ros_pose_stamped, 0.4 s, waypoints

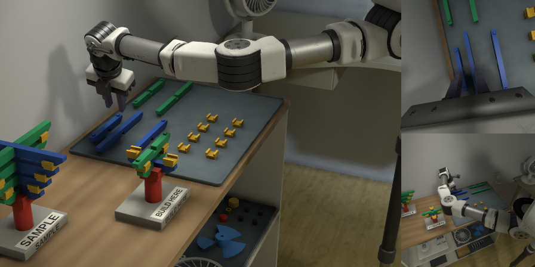R 870 -165 100, -4 -40 -92, -91 39 -13, 28. Base. Camera 647 1374 814, 0 -89 -46, -100 -1 1
pose: {position: {x: 0.8700, y: -0.1649, z: 0.0996}, orientation: {x: 0.530, y: -0.823, z: 0.160, w: 0.126}}
gripper: {position: 0.0281}
base: {forward: 0.0000, left: 0.0000, turn_left: 0.000}

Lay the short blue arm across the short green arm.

pose: {position: {x: 0.8881, y: -0.2122, z: 0.0587}, orientation: {x: 0.530, y: -0.822, z: 0.174, w: 0.114}}
